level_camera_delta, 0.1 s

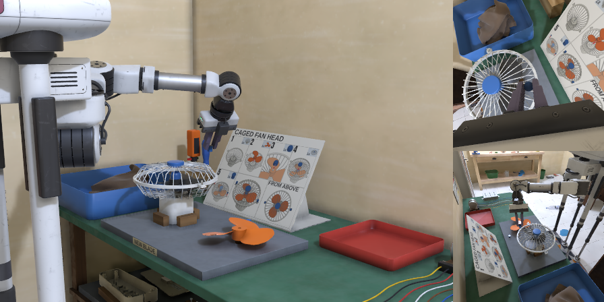R -49 273 1684, -25 83 50, 88 -1 47, 17. Base. Camera 530, 0 17 99, 100 0 0

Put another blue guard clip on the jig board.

R544532482500500500483
